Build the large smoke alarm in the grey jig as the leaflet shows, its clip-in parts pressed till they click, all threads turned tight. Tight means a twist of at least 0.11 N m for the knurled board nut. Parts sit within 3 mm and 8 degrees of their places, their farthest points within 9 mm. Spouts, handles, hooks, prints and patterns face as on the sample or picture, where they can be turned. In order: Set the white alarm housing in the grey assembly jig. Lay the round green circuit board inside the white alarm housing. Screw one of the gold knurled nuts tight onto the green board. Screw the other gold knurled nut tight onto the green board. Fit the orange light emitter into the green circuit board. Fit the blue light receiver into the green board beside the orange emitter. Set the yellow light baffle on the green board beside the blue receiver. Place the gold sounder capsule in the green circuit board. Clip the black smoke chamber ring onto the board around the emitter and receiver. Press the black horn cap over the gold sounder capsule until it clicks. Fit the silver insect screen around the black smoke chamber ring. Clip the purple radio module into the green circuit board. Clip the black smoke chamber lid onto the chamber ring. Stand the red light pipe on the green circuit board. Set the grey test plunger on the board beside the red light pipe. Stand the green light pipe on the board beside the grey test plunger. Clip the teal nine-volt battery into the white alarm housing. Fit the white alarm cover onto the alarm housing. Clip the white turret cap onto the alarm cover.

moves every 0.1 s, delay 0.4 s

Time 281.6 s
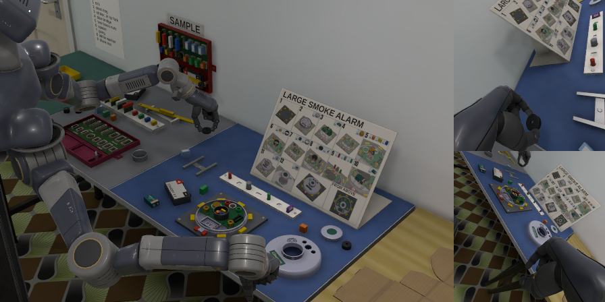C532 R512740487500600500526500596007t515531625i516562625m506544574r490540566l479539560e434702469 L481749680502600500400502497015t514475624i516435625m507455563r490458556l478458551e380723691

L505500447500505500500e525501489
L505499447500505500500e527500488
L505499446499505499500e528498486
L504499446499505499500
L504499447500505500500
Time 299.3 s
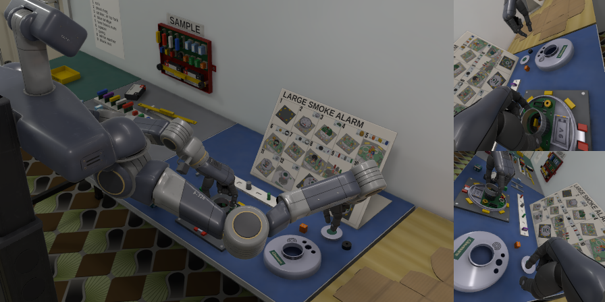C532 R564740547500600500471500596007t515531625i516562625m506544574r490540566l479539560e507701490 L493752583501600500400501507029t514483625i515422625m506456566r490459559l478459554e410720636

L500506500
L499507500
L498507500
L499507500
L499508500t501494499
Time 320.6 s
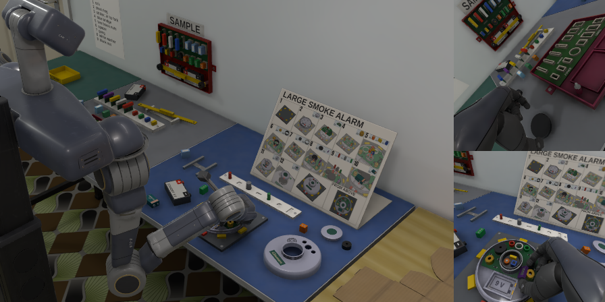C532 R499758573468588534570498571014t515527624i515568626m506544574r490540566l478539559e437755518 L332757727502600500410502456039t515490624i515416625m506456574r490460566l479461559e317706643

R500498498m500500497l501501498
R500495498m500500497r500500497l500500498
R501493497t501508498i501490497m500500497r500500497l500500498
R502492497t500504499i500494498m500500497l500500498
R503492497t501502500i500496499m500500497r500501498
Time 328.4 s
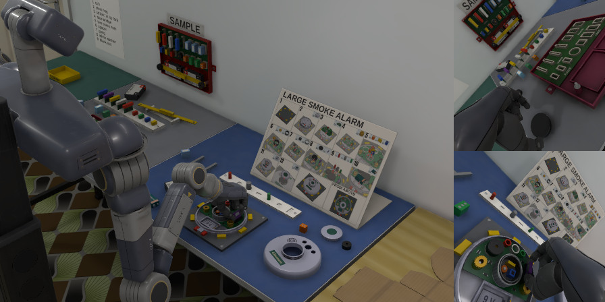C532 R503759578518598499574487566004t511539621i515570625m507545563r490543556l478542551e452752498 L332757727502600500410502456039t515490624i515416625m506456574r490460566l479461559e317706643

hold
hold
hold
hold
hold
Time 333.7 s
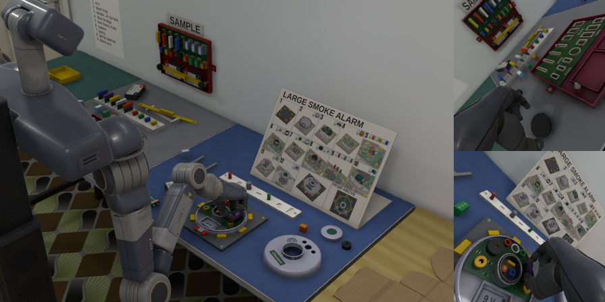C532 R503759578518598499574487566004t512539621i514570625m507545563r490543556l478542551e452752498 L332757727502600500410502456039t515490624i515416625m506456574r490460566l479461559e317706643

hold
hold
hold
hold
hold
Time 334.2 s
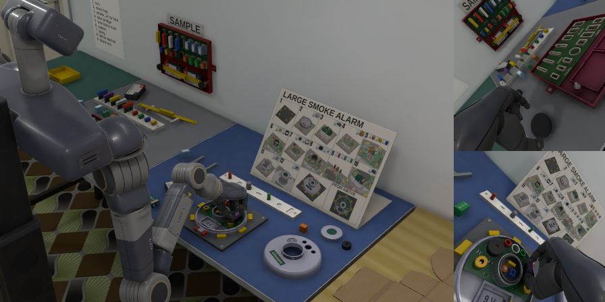C532 R503759579518598499574487566003t511539621i515570625m507545563r490543556l478542551e452752498 L332757727502600500410502456039t515490624i515416625m506456574r490460566l479461559e317706643

hold
hold
hold
hold
hold
hold
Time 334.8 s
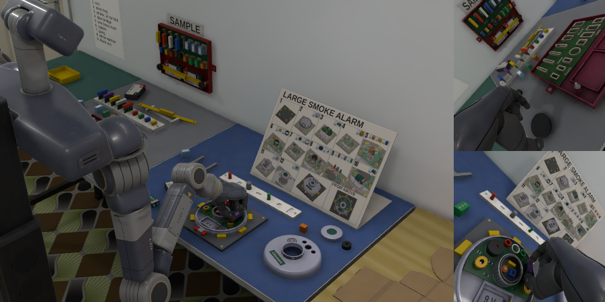C532 R503759579518598499574487566003t511539621i515570625m507545563r490543556l478542551e452752498 L332757727502600500410502456039t515490624i515416625m506456574r490460566l479461559e317706643

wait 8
Rt509529486
hold
hold
hold
hold
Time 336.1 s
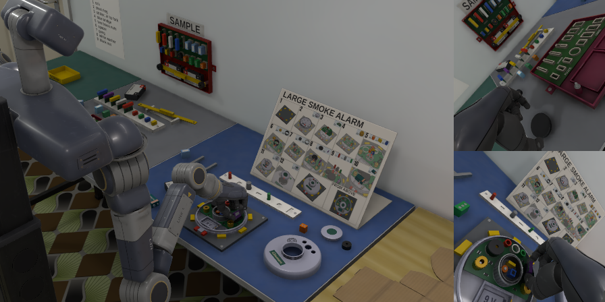C532 R503759579518598499574487566003t510539621i515570625m507545563r490543556l478542551e452752498 L332757727502600500410502456039t515490624i515416625m506456574r490460566l479461559e317706643

hold
hold
hold
hold
hold
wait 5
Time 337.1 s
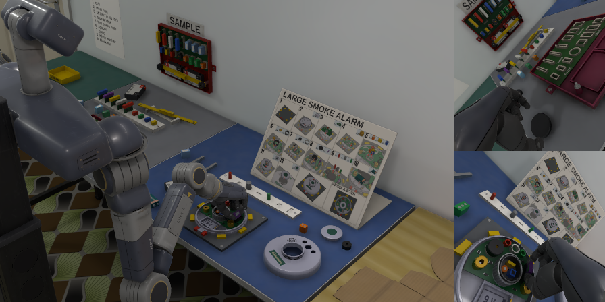C532 R503759578518598499574487566004t511539621i515570625m507545563r490543556l478542551e452752498 L332757727502600500410502456039t515490624i515416625m506456574r490460566l479461559e317706643

hold
hold
hold
hold
hold
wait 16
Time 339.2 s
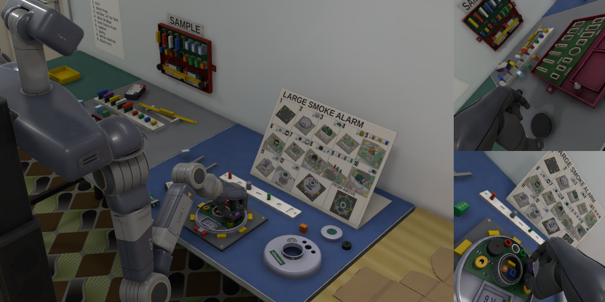C532 R503759578518598499574487566004t511539621i515570625m507545563r490543556l478542551e452752498 L332757727502600500410502456039t515490624i515416625m506456574r490460566l479461559e317706643

hold
hold
hold
hold
hold
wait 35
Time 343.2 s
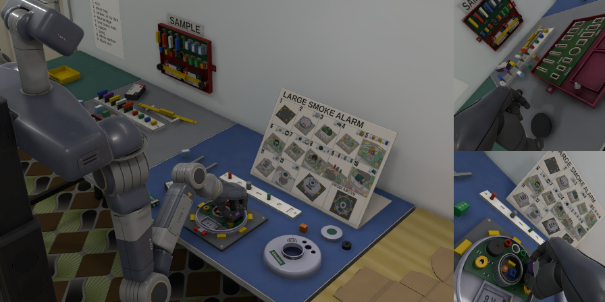C532 R503759578518598499574487566004t511539621i515570625m507545563r490543556l478542551e452752498 L332757727502600500410502456039t515490624i515416625m506456574r490460566l479461559e317706643

Rt509528486i510451473
hold
hold
hold
hold
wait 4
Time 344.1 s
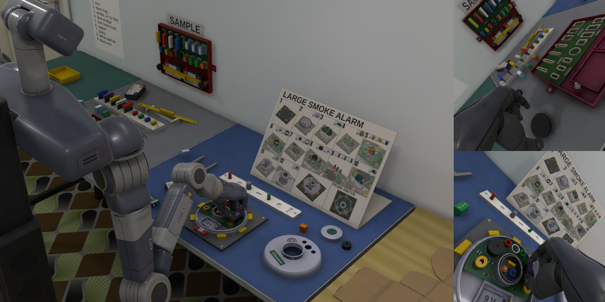C532 R503759578518598499574487566004t511539621i515570625m507545563r490543556l478542551e452752498 L332757727502600500410502456039t515490624i515416625m506456574r490460566l479461559e317706643

hold
hold
hold
hold
hold
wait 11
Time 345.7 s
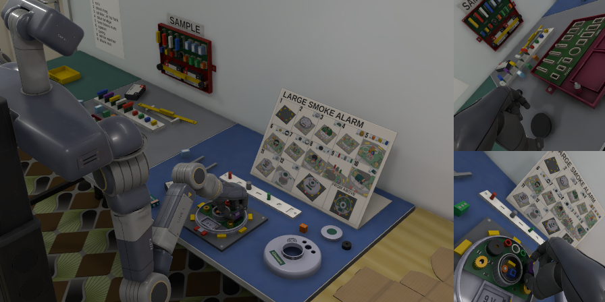C532 R503759578518598499574487566004t511539621i515570625m507545563r490543556l478542551e452752498 L332757727502600500410502456039t515490624i515416625m506456574r490460566l479461559e317706643

hold
hold
hold
hold
hold
hold
Rt508528487
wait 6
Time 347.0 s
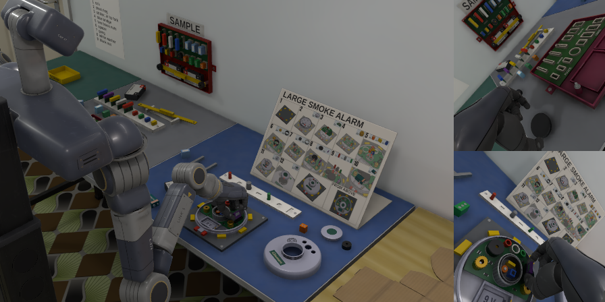C532 R503759578518598499574487566004t511539621i515570625m507545563r490543556l478542551e452752498 L332757727502600500410502456039t515490624i515416625m506456574r490460566l479461559e317706643

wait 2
R501502499t508526488i509454476e503499499
R501497498t507519493i507460482e505500501
R502493498501500501500t505513496i506466487e505500503
R504490498503501502500t503513496i504471490e503501504
R509492496507502505500t502514495i503478493
R516495494511502508500t501515496i502487497
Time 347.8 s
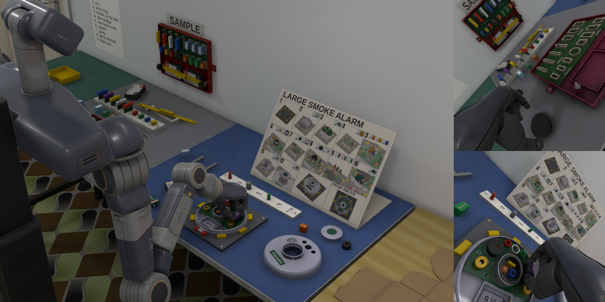C532 R503759579518598499574488566004t511538622i515569625m507545563r490543556l478542551e452752499 L332757727502600500410502456039t515490624i515416625m506456574r490460566l479461559e317706643

R520498493513502510500t502510497i501494499m500501499e492502504
R520499494513502510500t502507498i501496499m500501500e493502504
R518501495513502509500t502508498m500500501r500500501l500499501e496501501
R515504495511502507500m500499502e496501500
R509508496507501504500i500495499m500499502r500499501l501499502e489503507
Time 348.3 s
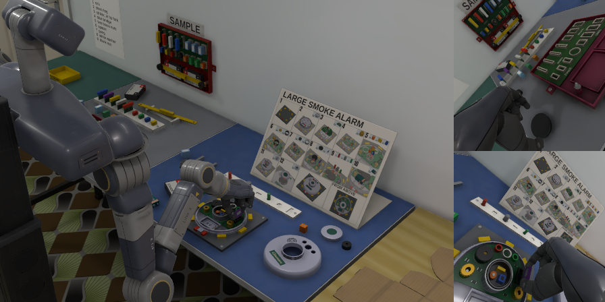C532 R507755578510599508577487563010t513528625i516561624m507545563r490543556l478542551e453752500 L332757727502600500410502456039t515490624i515416625m506456574r490460566l479461559e317706643

R504510498t500507499r500499501e483505515
R501511499m500500501e480505521
R500510499500501500500e481504522
R500506499t500506498m500500501r500500501e489502514
Re497500504
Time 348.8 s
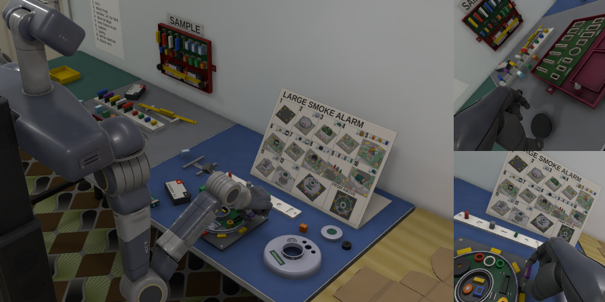C532 R515757576496596527580487558010t514529624i516564625m507544564r490543557l478541552e449753501 L332757727502600500410502456039t515490624i515416625m506456574r490460566l479461559e317706643

Rm500500501
hold
R499500499499499500500
R500502500496498500500
R503501501494497500500
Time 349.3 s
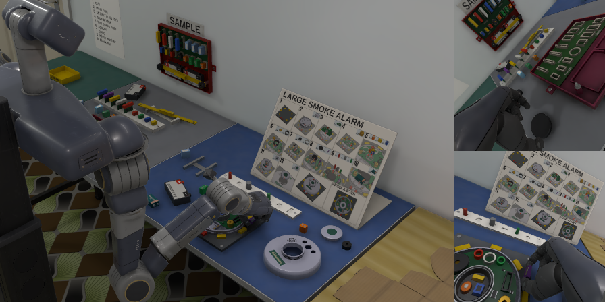C532 R515761577496596528581487557009t512530624i515565625m507544565r490542558l479541553e441755509 L332757727502600500410502456039t515490624i515416625m506456574r490460566l479461559e317706643

R505500503493495499500
R505500504492495498500
R503501503495497498500
R501502500498499499500t501504499i501496499
Rt500501500i500499500
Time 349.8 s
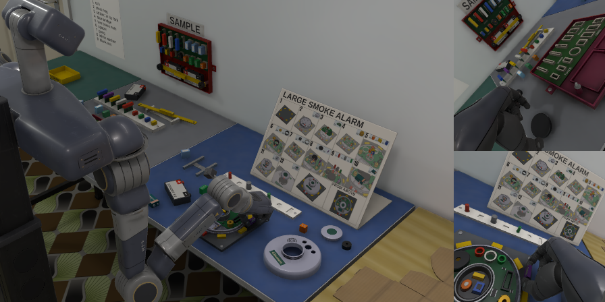C532 R515761577495597523579490560010t512530624i515565625m507544565r490542559l479541553e448754503 L332757727502600500410502456039t515490624i515416625m506456574r490460566l479461559e317706643

Rt500499500i500501500
Rt500497500i500502500
Rt500496500i500503500
Rt500495500
R500501499
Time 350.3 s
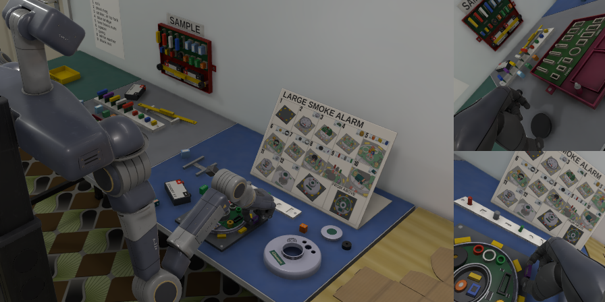C532 R517762578497599514576493565010t512530624i515566626m507544565r490542559l479541553e458751499 L332757727502600500410502456039t515490624i515416625m506456574r490460566l479461559e317706643

Rt500495501
Rt500495501
R500499499497497498500t500495501
R500498499494495496500t500494501
R501496499493494495500t499496501
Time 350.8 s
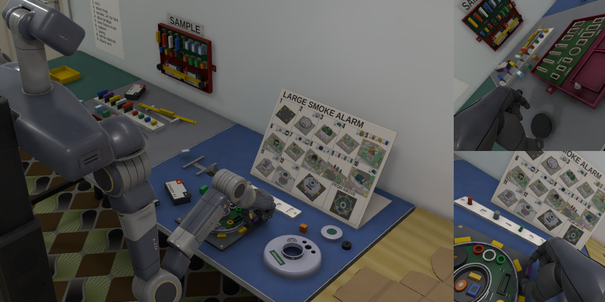C532 R517762578497599514576493565014t512528623i515569626m507544566r490542559l479541553e458751499 L332757727502600500410502456039t515490624i515416625m506456574r490460566l479461559e317706643

R500496500493494496500t501500500m500500502r500500502l500500502
R500497499496496497500t502502500m500499505r500498503l500499504
R500499499499499499500m500500506r500498504
Rt502501500m500500505r500498504l500500503
Rm500499503l500500502
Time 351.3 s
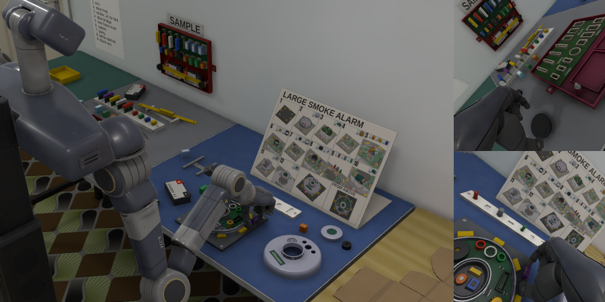C532 R517761578501600505570495571020t512522624i515569626m507544566r490542559l479541553e463749498 L332757727502600500410502456039t515490624i515416625m506456574r490460566l479461559e317706643

Rm499500502r500500502
R501498499500501500500m499500502r500500502l500500501
R502497499499502501500t500504500i500494499l501499502
Rt500510500i500493499
Rt500510500i500494500
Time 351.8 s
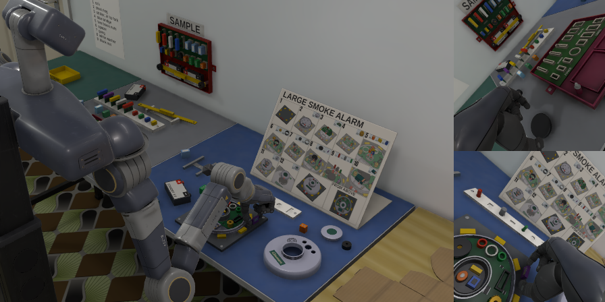C532 R517761578503600503569496572017t515524624i515569626m507543573r490540564l478540558e465748497 L332757727502600500410502456039t515490624i515416625m506456574r490460566l479461559e317706643

Rt500501500i500498500
Rt501501499i501495499
Rt501505498i501490497m500500497r500500498l500500498
R500499499t501507498r500500497
R500495499t501509498m500500497l501500497
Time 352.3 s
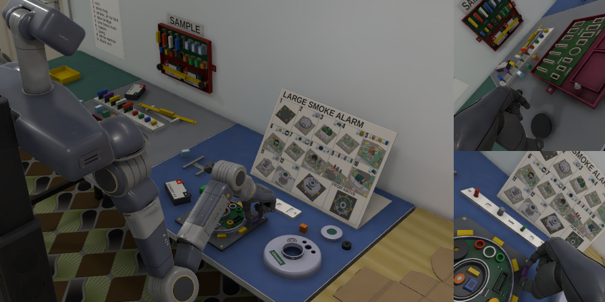C532 R518760578502600502570497571009t515530625i515566626m506543574r490540566l479539560e467747498 L332757727502600500410502456039t515490624i515416625m506456574r490460566l479461559e317706643

R499491499m500500497r500500497
R499488499i501492498m500500497r500500497l501501497
R498487499m500500497
R493490499m500500497r500500497l500500498
R488494499500499500500m500500497r500500497l500500498e501499499
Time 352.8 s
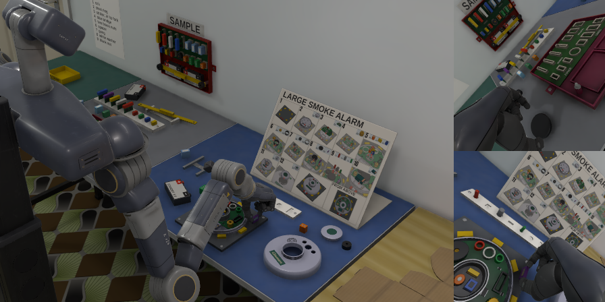C532 R518758578502600502570497571010t515529624i515563625m506543571r490540563l479539557e468747498 L332757727502600500410502456039t515490624i515416625m506456574r490460566l479461559e317706643

R484498499
R483499499500499501500m500500497r500501498l500501498
R482499499500499501500
R484500499
R488503499500499500500t500509498m500501499r499501499l500501499
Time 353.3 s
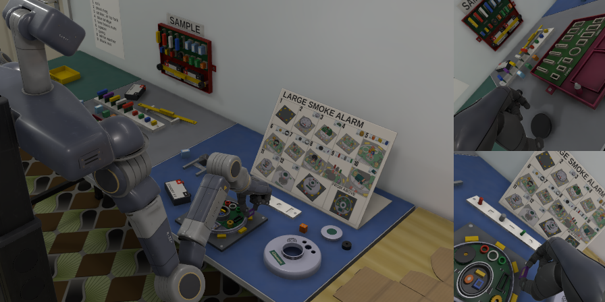C532 R514754578502600502570497572010t515529624i515563625m506544566r491539559l479540553e471746498 L332757727502600500410502456039t515490624i515416625m506456574r490460566l479461559e317706643

R493505499
R497503499
Rm500501499r500502499
hold
hold
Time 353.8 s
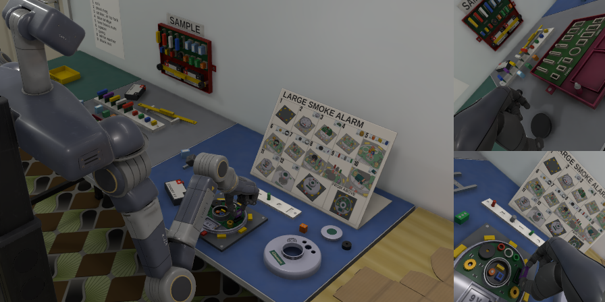C532 R506754578501600502569498573010t515529624i515564625m506544563r490541557l479541552e466748498 L332757727502600500410502456039t515490624i515416625m506456574r490460566l479461559e317706643

R501502498500502501500
R501503498500503501500
R500503498
R500502499
hold
R500501499
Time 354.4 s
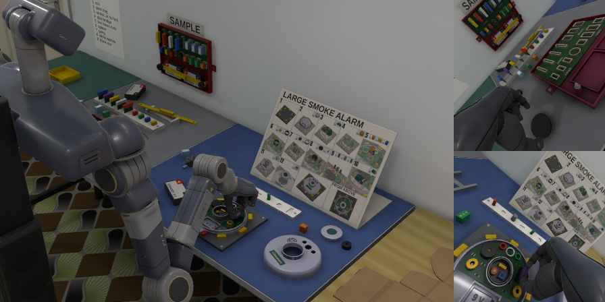C532 R505755578500600501570499572010t514529624i515564625m506545562r490542556l478542551e464749499 L332757727502600500410502456039t515490624i515416625m506456574r490460566l479461559e317706643

hold
hold
hold
R499500498t501506498i501494498
Rt500502500i500498500
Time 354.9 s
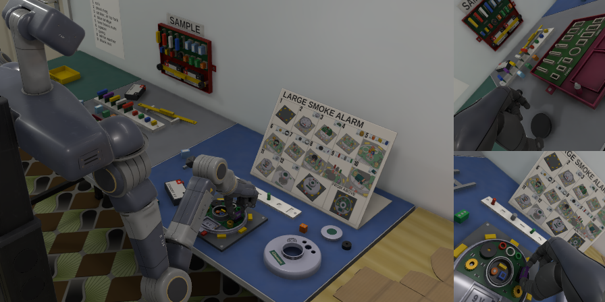C532 R505756578500600501570499571010t514530624i515564625m506545562r490542556l478542551e463749499 L332757727502600500410502456039t515490624i515416625m506456574r490460566l479461559e317706643

Rt500499500i500501500
Rt500497500i500501500
Rt500496500i500502500
Ri500502500
hold
